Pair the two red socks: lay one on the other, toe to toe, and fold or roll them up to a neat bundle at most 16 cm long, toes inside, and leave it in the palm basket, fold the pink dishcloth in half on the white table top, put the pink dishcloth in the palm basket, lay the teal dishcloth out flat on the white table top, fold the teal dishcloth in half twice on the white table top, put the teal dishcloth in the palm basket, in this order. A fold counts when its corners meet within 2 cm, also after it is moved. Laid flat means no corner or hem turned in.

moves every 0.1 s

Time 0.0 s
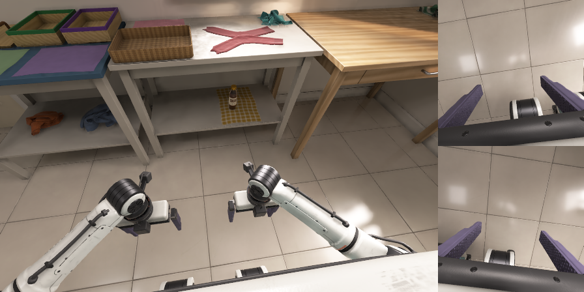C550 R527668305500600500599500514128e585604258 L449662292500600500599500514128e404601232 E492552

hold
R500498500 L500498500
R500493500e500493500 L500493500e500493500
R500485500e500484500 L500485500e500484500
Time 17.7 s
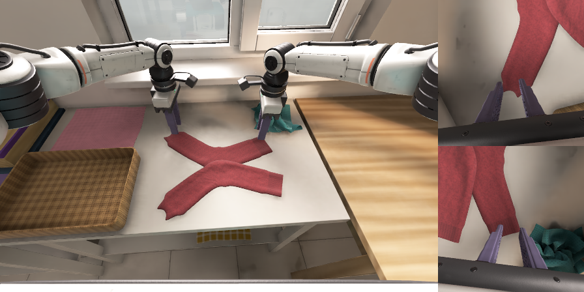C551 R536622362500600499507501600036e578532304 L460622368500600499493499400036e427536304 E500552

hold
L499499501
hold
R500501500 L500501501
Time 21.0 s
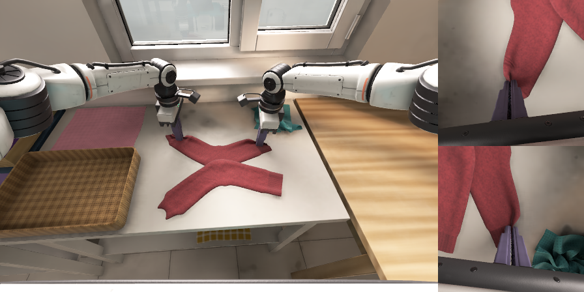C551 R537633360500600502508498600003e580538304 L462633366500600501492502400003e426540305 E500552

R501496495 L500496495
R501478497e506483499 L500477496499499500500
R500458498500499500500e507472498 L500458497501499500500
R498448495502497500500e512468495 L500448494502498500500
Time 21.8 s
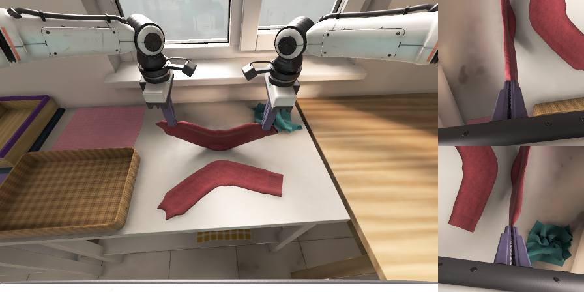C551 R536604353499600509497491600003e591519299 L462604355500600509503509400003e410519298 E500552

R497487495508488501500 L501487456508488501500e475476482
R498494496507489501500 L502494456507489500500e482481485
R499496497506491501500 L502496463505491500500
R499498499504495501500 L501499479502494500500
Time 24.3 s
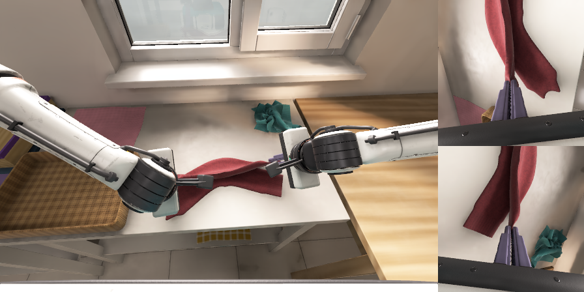C551 R541620327490585551483448584003e614527284 L467620312488585551516553417002e413520299 E500552

R505527471514500503509e515543485 L506527471514500502500e549543517
R504520478512500503521e512540484 L505520477511500501522e542539510
R502511486507500502500e509526487 L504512485507500501500
R501504492503500500500e505513493 L502505492
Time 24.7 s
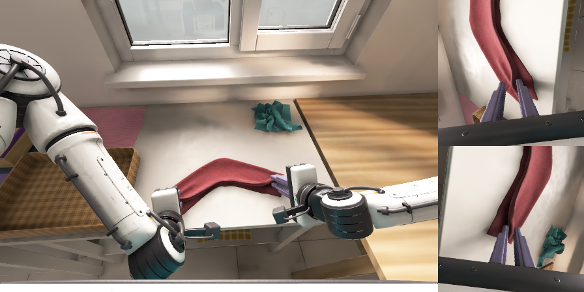C551 R542627318487577562485436576012e619543278 L470627303487576563514565425024e431536305 E500552

R501498496499500499500e504504495 L501499495498500499500
R501494496496500499513e504497496 L500494495495500499504
R499488493492501499500 L498488494491499499500
R495484491489502499500 L495483494488499498504
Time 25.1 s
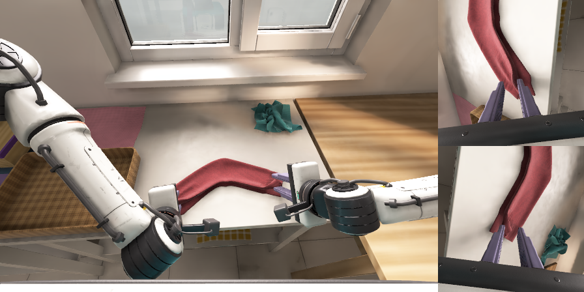C551 R542623315489582556486443581028e620542277 L469623301488582555516557419032e427532304 E500552

R484486491488506499500 L486482498488500497500
R474491491489511500506 L477484502489500498504
R465495492491514502500 L470488506490499498500
R461499492492516503500e451507536 L466490509491499498504e440483465
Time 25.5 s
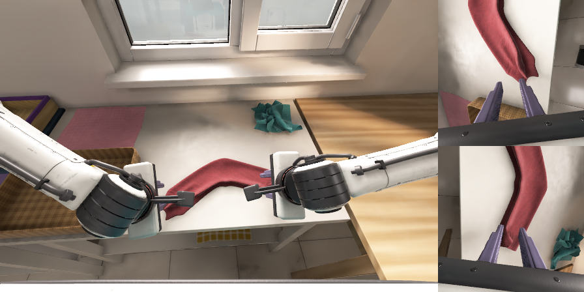C551 R530620311496590544501456590034e608540290 L458617302491591541518542411040e405519296 E500552

R459501492493517503500e448509532 L464491510492499498500e438498458
R458501492493517502506 L463491511492499498504e442508453
R459501493493517503500 L463491511492499499500e449514452
R459501493493517503500 L463490511493500499504e459511453
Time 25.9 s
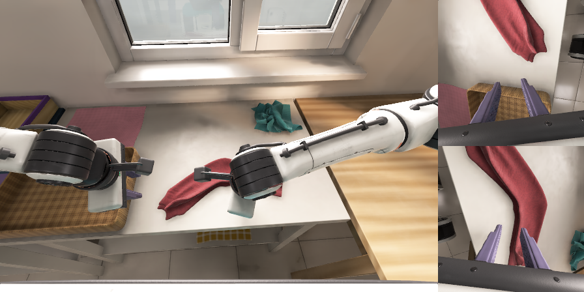C551 R512620308503594534527467590040e585544301 L442612307493595529521530407048e380521276 E500552

R459501493493517503500 L463490510493500499500
R459500493493517503506 L463490511493499499504
R459500493493516503500 L463491511492499499500
R459501492494516503506 L463491511492499499508
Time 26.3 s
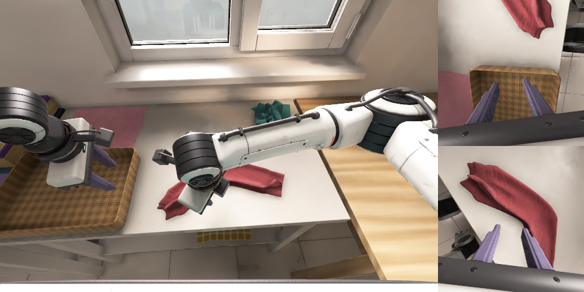C551 R496620305506597523548477585046e565550304 L428608311496598520522520405052e370523259 E500552

R459501492494517503500 L463491511492500499500
R459501493493517504500 L463491510493500499500
R459500493493516504500e465504495 L463491510493499499500
R460500493494516503500 L465490510493499499500
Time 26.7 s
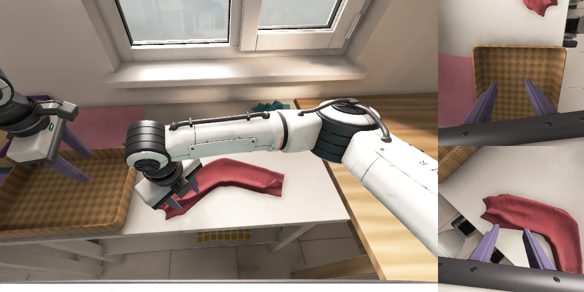C551 R475620301507599510571489569052e548554302 L410604316499600506524507403060e367525252 E500552

R465500495495514503500 L470492509494499499500
R473501495496511503500 L476494507495500500500e501496502
R486501498498506502500 L487497504497500500500e502496504
R496500500 L496499502e501498502
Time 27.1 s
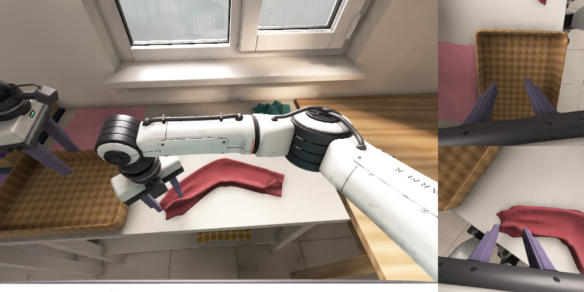C551 R466621299505600503581494559052e538555299 L401602318500600500524500403060e367524252 E500552

hold
hold
R500500500
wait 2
R499499500
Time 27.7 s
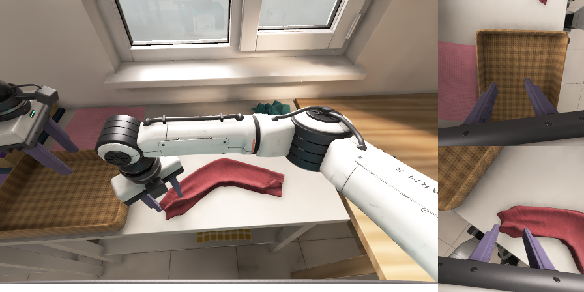C551 R466621299505600504580494559052e538555299 L401602318500600500524500403060e367524252 E500552

hold
hold
hold
R500508500
R500516500
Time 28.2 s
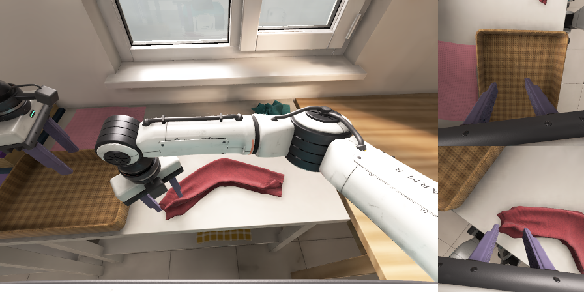C551 R466622299505600504580494559052e538556299 L401602318500600500524500403060e367524252 E500552

R500522499
R500525499
R501521500
R501514500500500500490
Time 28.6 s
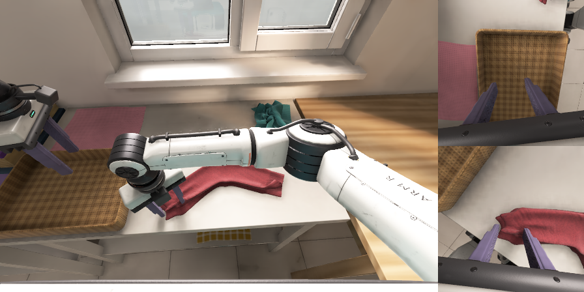C551 R466632299505600504580494559052e538560298 L401602318500600500524500403060e367524252 E500552

R501507501500500500490
R502503502500500500490
R504504502500500500490
R504503503500500500490
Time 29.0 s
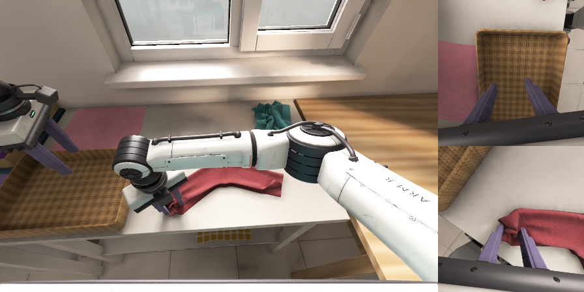C551 R466633300505600504580494559035e538561298 L401602318500600500524500403060e367524252 E500552

R504503503500500500490 L500500500
R505503503500500500490
R505503503500500500490
R505504503500501500490
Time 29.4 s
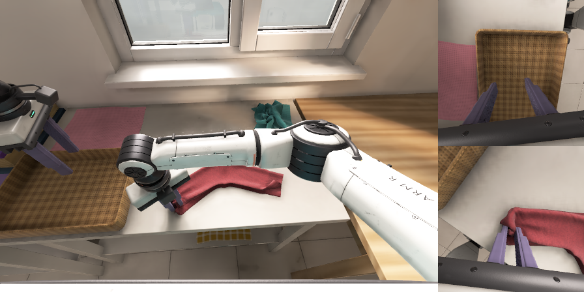C551 R468633301505600505580494559016e540561298 L401602318500600500524500403060e367524252 E500552

R504504502499500500492
R504504502499500499493
R504504502
R504504502
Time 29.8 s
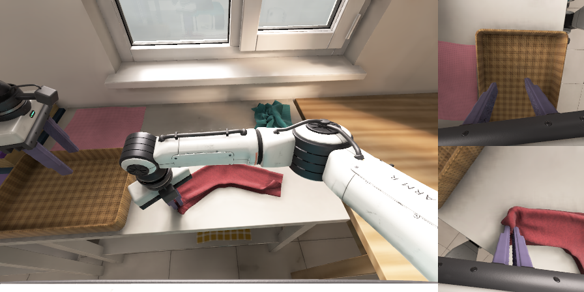C551 R469633302505600504580494559006e541561299 L401602318500600500524500403060e367524252 E500552

R504504502
R504504502
hold
R503504502
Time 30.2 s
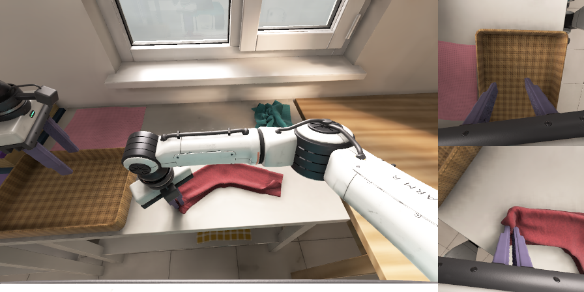C551 R470633302505600504580494559006e541561299 L401602318500600500524500403060e367524252 E500552

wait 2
R502503501
R502502501
R501500501500500500500
R500498501
R501493502500501500500
R504487504500502500500
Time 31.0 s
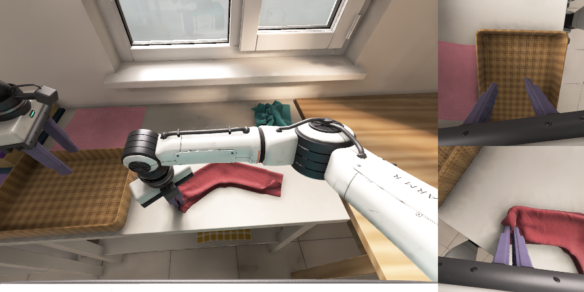C551 R470631302505600504581494559006e542560299 L401602318500600500524500403060e367524252 E500552

R511478508499504501490
R518470512499506502500
R525469515497509504500e533488509
R528471517496512507500e541488508
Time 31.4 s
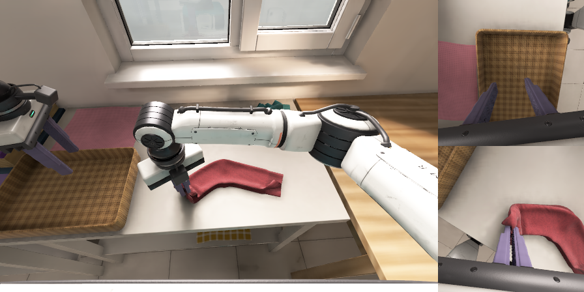C551 R477619307501600502586498551005e552556302 L401602318500600500524500403060e367524252 E500552

R530475518495513509500e547495503
R532479518495514510500
R533488516496514510500
R533496513497515509500
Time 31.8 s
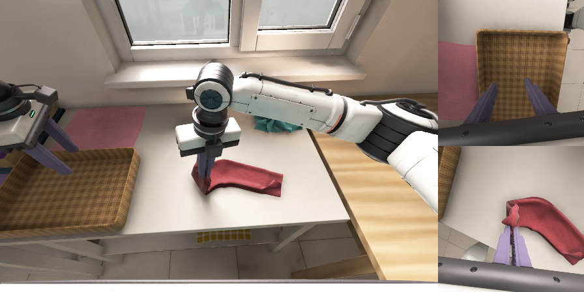C551 R491610315486599497594515532005e573555302 L401602318500600500524500403060e367524252 E500552

R534504511497515509500
R535510509497515509500
R536516507498514509500
R536522506499513508510
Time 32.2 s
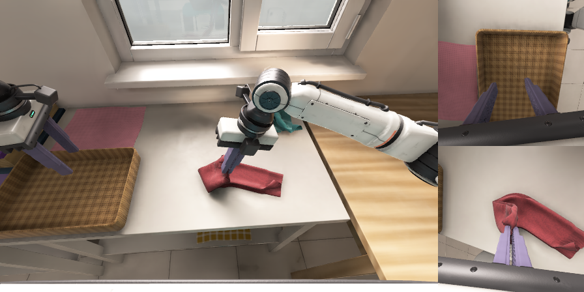C551 R507614320471596498595529510005e594561292 L401602318500600500524500403060e367524252 E500552

R534526504499512507504
R531527502500510505516
R523521501500507503500
R514513501500504502523
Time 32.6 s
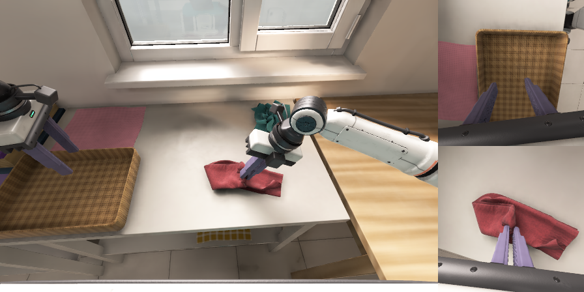C551 R519624321464593502593536496008e608566280 L401602318500600500524500403060e367524252 E500552

R508505501
R506500500500501499500
R508492499500503496500e502491504
R512486499499506492514
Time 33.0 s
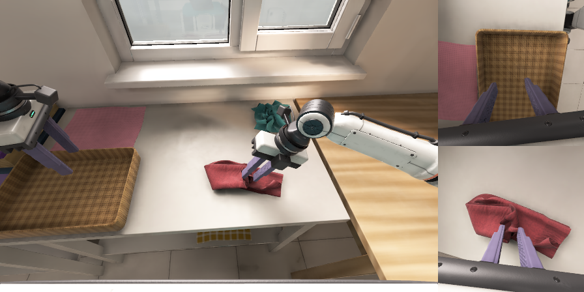C551 R523625321465594503593535492028e611564279 L401602318500600500524500403060e367524252 E500552

R518482499498508489500
R524482499497509487508
R533489498497509486500
R537496497497509487500
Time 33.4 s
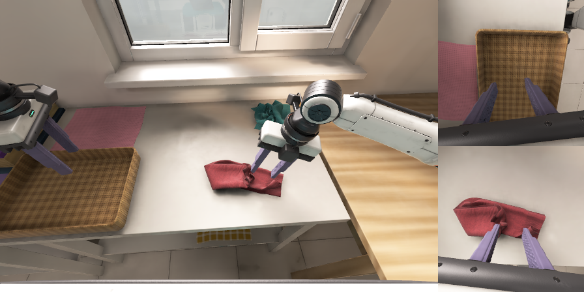C551 R534618320483599504596517479050e611558282 L401602318500600500524500403060e367524252 E500552

R532500498498507491500
R522502499499504494500
R511502500
R503500500
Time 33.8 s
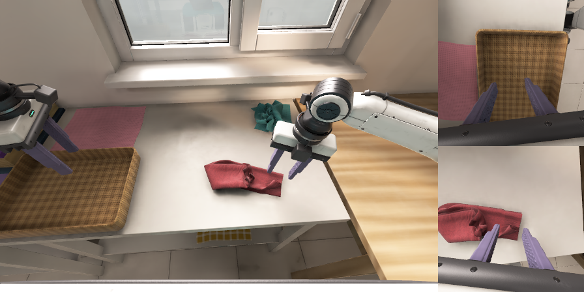C551 R544618320493600503596507471050e613556280 L401601318500600500524500403060e367524252 E500552

hold
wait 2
R501501499 L501500502 B500500502
R502501499499501500500 L502500502500501500500 B500500505
R503500499 L503500503 B500500508
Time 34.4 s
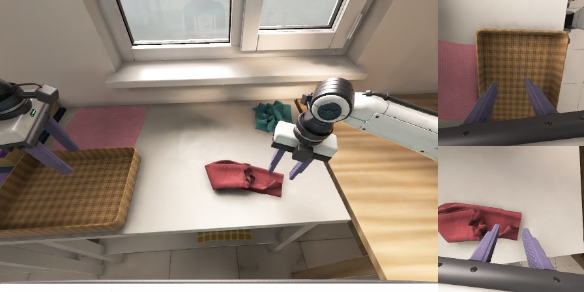C551 R545618319493600502595507471050e614556280 L402601319500600500524500403060e367524253 E500552

R504499498500501500500 L504500504500501500500 B500500511
R506500497501502500500 L506500505500502500500 B500500514
R507500497500502500500 L508500506500502500500 B500500517
R509500496500502500500 L509500508500502500500 B500500519
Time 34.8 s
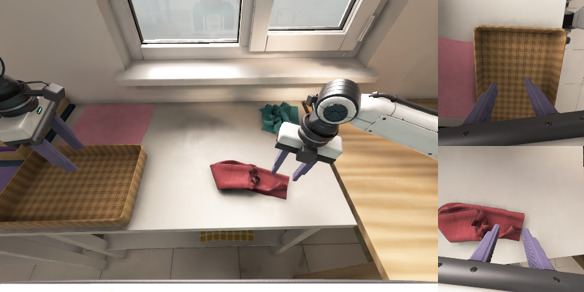C551 R547618318493600502595507469050e616556278 L404601321500600500522500402060e368522256 E500552

R511500495500503500500 L511500510500503500500 B500500520
R512500494500504500500 L513500511500504500500 B500500521
R513500493500504500500 L514500512500504500500 B500500522
R513500493500504500500 L515500512500504500500 B500500522
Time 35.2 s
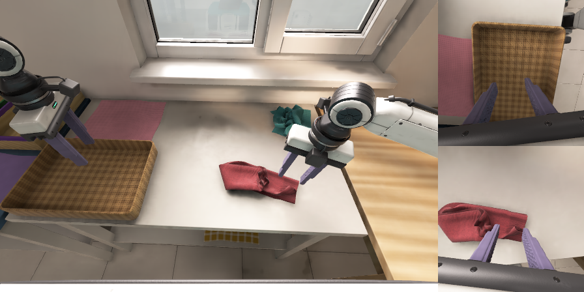C551 R552618316494600503593507464050e620555273 L410602326500600500516500401060e372521263 E500552

R513500493500504500500 L516500512500504500500 B500500521
R514501492500504500500 L516500513500504500500e511493516 B500500520
R514501492499504500500 L516500512500504500500 B500500518
R513500492499503500500 L515500510501503500500 B500500516
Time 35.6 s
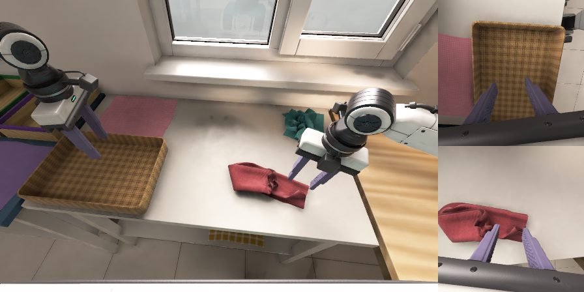C551 R559618313494600503590507458050e624553268 L417601331499600500510500401060e377518270 E500552

R511499493500503500500 L514500509501503500500 B500500513
R510500493500503500500 L512500509500503500500 B500500510
R508500494500503500500 L511500508500503500500 B500500507
R506500496500502500500 L509500505500502500500 B500500504
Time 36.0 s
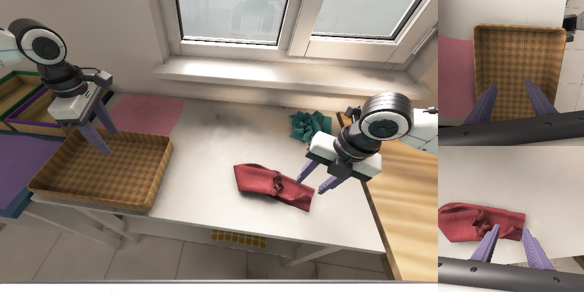C551 R563618310494600503589507454050e628551263 L422602335499600500506500400060e380518275 E500552

R505500497 L506500504500501500500
R504500497500501500500 L505500503500501500500
R503500498 L504500502
R502500499500501500500 L502500501500501500500
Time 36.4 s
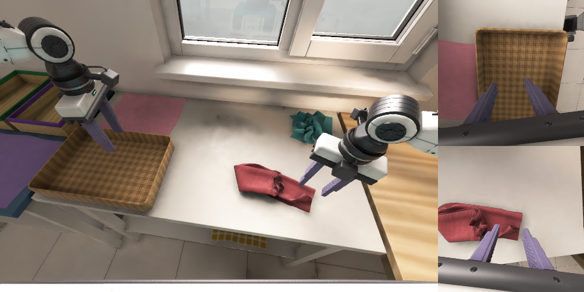C551 R565618308494600504588507453050e629550261 L425602336499600500504500400060e382518277 E500552

hold
hold
R500508500
R500517500
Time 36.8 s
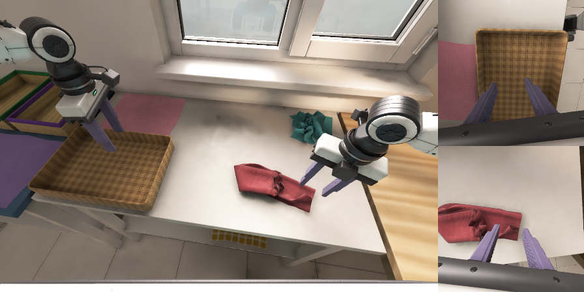C551 R565619308494600504587507452050e629551260 L425602337499600500504500400060e382518277 E500552

R500526500
R499530500
R499525500
R499517500500500499488
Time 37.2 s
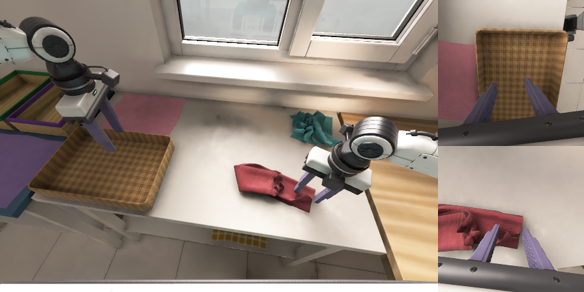C551 R565631308494600503588507452050e628555260 L425602337499600500504500400060e382518277 E500552

R499510501
R498506501500500500477
R497504501
R497504501500500500473
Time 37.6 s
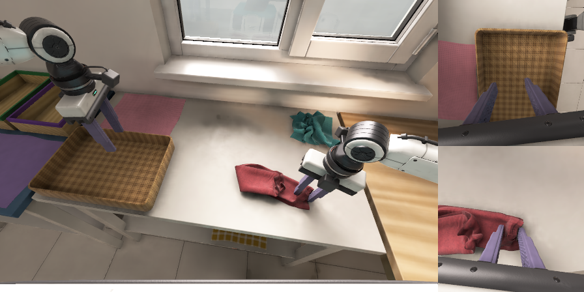C551 R563633309494600504588507452027e627556261 L425602337499600500504500400060e382518277 E500552

R499504500
R499505500499500499492
R498505501499500499492
R497505501499500499495
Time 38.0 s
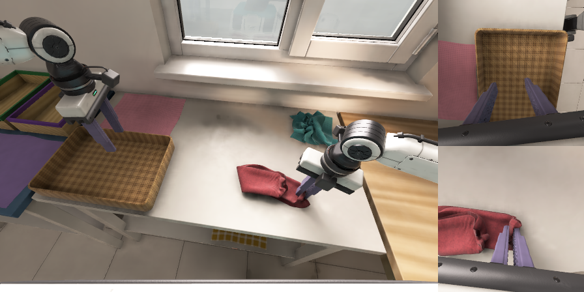C551 R562632310494600504588507452009e626557263 L425602337499600500504500400060e382518277 E500552

R497505502499500500495
R497505501
R496505501
R496505501
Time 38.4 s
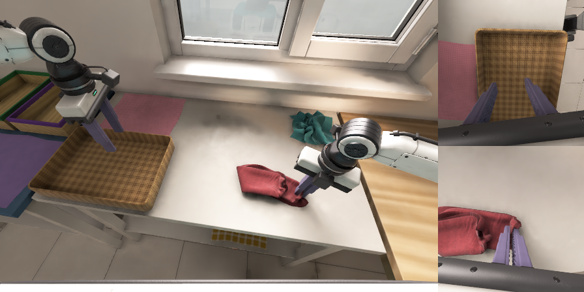C551 R561632311494600504588507452006e625558264 L425602337499600500504500400060e382518277 E500552

R497505501
hold
R498505500
hold
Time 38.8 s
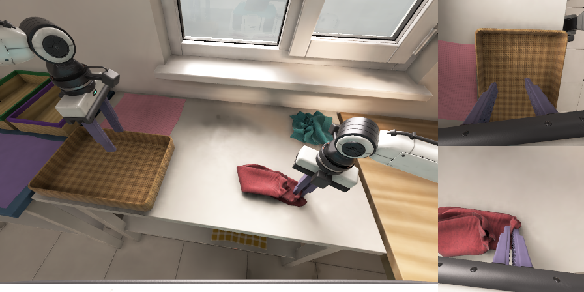C551 R560632311494600504588507452006e625558265 L425602337499600500504500400060e382518277 E500552

R499504500
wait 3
R500503500
R500501500
R500499500
R498493501499499499500
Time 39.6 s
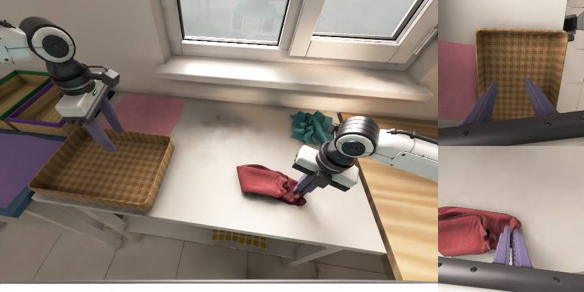C551 R560632311494600503588506452005e625558265 L425602337499600500504500400060e382518277 E500552

R495486502499498498500
R490477504498497495500
R486472506496495492500
R482474507495494489500
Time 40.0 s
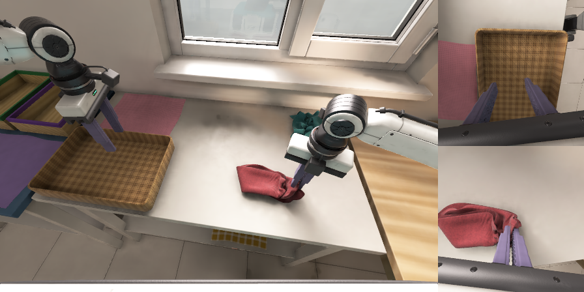C551 R556623313501600500590499457005e619558273 L425601337499600500504500400060e382518277 E500552

R479480508494493486500e461495545
R477484507493493484500e454487547
R476487508494493484500e450479544
R474491508495493484500e446476539
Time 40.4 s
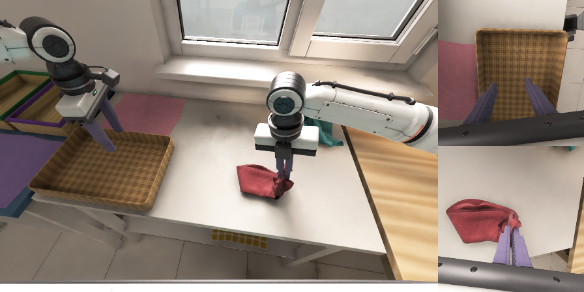C551 R546615316524597492591474467005e599552293 L425602337499600500504500400060e382518277 E500552

R473496508495493484500e441477533
R469502509495493484500e433480527
R466507509495493484509e428483519
R464512508496493485500e425487510
